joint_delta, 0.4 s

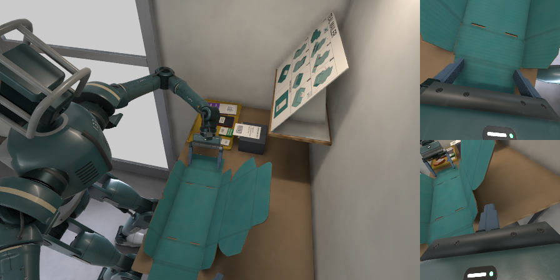R joints 60 60 -61 80 -48 60 -72, 556 -255 878, 29 83 -47, 94 -33 0, 0. L joints 75 61 -83 103 -68 65 -59, 441 184 818, -3 -58 -81, -100 6 0, 110. Torso joints 281. Base. Camera 565 -461 1637, -10 69 -72, 99 15 0

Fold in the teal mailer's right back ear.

R494465454525413460544504 L496496495496493496503501
